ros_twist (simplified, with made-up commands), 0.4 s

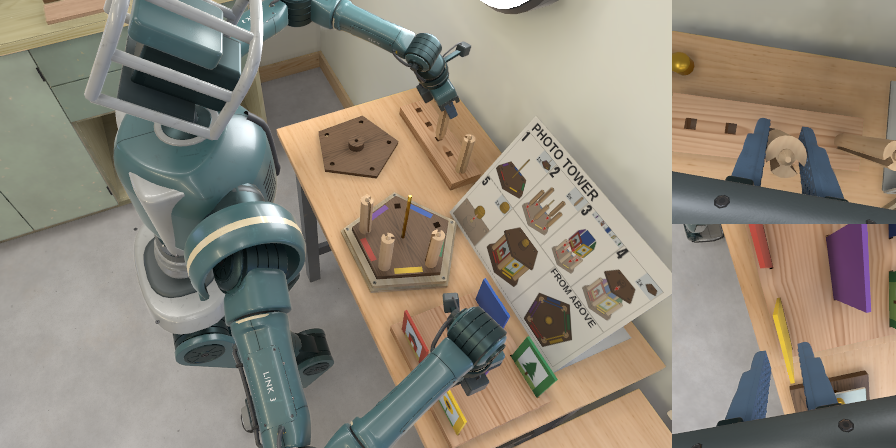R 305 -464 169, 4 1 -100, 100 1 4, 26. L 625 123 143, 45 -3 -89, -8 -100 -1, 26. Base. Camera 24 -649 1052, 20 52 -83, 93 -38 -1

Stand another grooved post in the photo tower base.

right_twist: {linear: {x: 0.000, y: 0.000, z: 0.000}, angular: {x: 0.00, y: 0.00, z: 0.00}}
right_gripper: {position: 0.026}
left_twist: {linear: {x: -0.117, y: -0.213, z: 0.047}, angular: {x: -0.01, y: 0.00, z: 0.00}}
left_gripper: {position: 0.001}
cmd_vel: {linear: {x: 0.000, y: 0.000}, angular: {z: 0.000}}
